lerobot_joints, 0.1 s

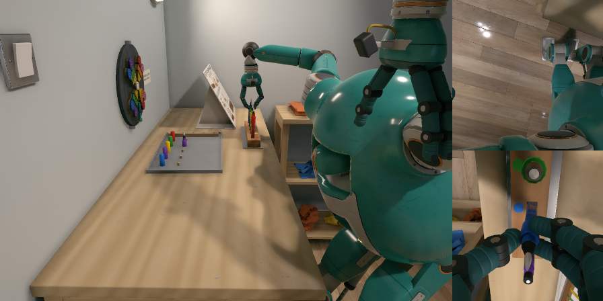R joints -60 63 87 96 -80 98 161, 125 -679 129, -4 0 -100, 98 -18 -4, 6, tips 0 -13 145, 12 9 146, -12 10 146. L joints 170 105 -82 131 -35 116 -17, 242 285 310, 0 0 -100, 0 -100 0, 126, tips 0 75 145, 12 -74 147, -12 -74 147. Torso joints 361. Base. Camera 580 645 441, -23 -91 -35, -97 25 0
{"right_j1.pos": -59.8, "right_j2.pos": 63.5, "right_j3.pos": 86.7, "right_j4.pos": 96.2, "right_j5.pos": -79.6, "right_j6.pos": 98.3, "right_j7.pos": 161.4, "right_grip.pos": 5, "right_thumb_x.pos": 0.0, "right_thumb_y.pos": -13.1, "right_thumb_z.pos": 145.2, "right_index_x.pos": 11.5, "right_index_y.pos": 9.0, "right_index_z.pos": 146.2, "right_middle_x.pos": -11.5, "right_middle_y.pos": 10.4, "right_middle_z.pos": 146.5, "left_j1.pos": 169.6, "left_j2.pos": 105.4, "left_j3.pos": -81.7, "left_j4.pos": 130.5, "left_j5.pos": -34.5, "left_j6.pos": 115.7, "left_j7.pos": -17.1, "left_grip.pos": 100, "left_thumb_x.pos": 0.0, "left_thumb_y.pos": 75.1, "left_thumb_z.pos": 145.4, "left_index_x.pos": 11.5, "left_index_y.pos": -74.0, "left_index_z.pos": 146.6, "left_middle_x.pos": -11.5, "left_middle_y.pos": -74.0, "left_middle_z.pos": 146.6, "t1.pos": 361.0, "forward.pos": 0.0, "left.pos": 0.0, "turn_left.pos": 0.0}

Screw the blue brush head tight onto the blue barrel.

{"right_j1.pos": -59.8, "right_j2.pos": 63.5, "right_j3.pos": 86.7, "right_j4.pos": 96.1, "right_j5.pos": -79.6, "right_j6.pos": 98.3, "right_j7.pos": 161.5, "right_grip.pos": 0, "right_thumb_x.pos": 0.0, "right_thumb_y.pos": -7.1, "right_thumb_z.pos": 143.2, "right_index_x.pos": 11.5, "right_index_y.pos": 5.0, "right_index_z.pos": 144.2, "right_middle_x.pos": -11.5, "right_middle_y.pos": 5.5, "right_middle_z.pos": 144.5, "left_j1.pos": 169.6, "left_j2.pos": 105.4, "left_j3.pos": -81.7, "left_j4.pos": 130.5, "left_j5.pos": -34.5, "left_j6.pos": 115.7, "left_j7.pos": -17.1, "left_grip.pos": 100, "left_thumb_x.pos": 0.0, "left_thumb_y.pos": 75.1, "left_thumb_z.pos": 145.4, "left_index_x.pos": 11.5, "left_index_y.pos": -74.0, "left_index_z.pos": 146.6, "left_middle_x.pos": -11.5, "left_middle_y.pos": -74.0, "left_middle_z.pos": 146.6, "t1.pos": 361.0, "forward.pos": -0.1, "left.pos": -0.1, "turn_left.pos": 0.0}
